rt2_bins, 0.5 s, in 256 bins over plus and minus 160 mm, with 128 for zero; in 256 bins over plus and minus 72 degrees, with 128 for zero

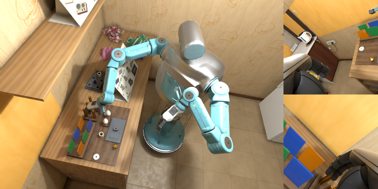R 618 -241 167, 0 0 -100, 67 -74 0, 50, tips 15 14 125, 24 79 125, 6 79 126. L 376 171 387, 0 0 -100, -100 0 0, 96, tips 15 12 123, 21 -106 124, 4 -106 125. Base. Camera 807 391 1271, -41 -41 -82, -77 63 7

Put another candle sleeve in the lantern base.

0 143 181 102 128 128 165 122 128 128 128 128 128 128 128 128 128 128 128 128 128 128 128 0 128 128 128 128 128 128 128 128 128 128 128 128
